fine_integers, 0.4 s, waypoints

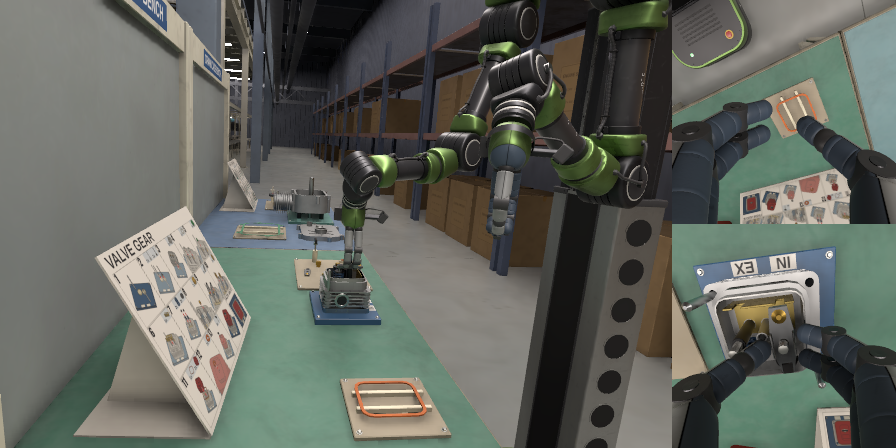R 510 -40 138, 0 0 -100, 3 100 0, 21, tips 0 -19 146, 12 19 147, -12 19 147. L 359 381 320, 0 0 -100, 50 87 0, 20, tips 0 19 145, 12 -18 146, -12 -18 147. Base. Camera 697 1004 437, -14 -97 -19, -99 13 6
50989,-3977,13806,-425,-31411,16,2121,0,-1927,14572,1152,1910,14673,-1151,1898,14660,35897,38139,31962,8135,30336,56,2005,0,1911,14544,1151,-1793,14630,-1152,-1816,14669,0,0,0

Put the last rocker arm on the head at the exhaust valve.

51057,-3969,15428,-424,-31409,20,2235,0,-2027,14572,1151,1994,14675,-1152,1978,14661,35904,38121,31964,8136,30334,62,1989,0,1879,14556,1151,-1752,14640,-1151,-1806,14674,6,-1,-1
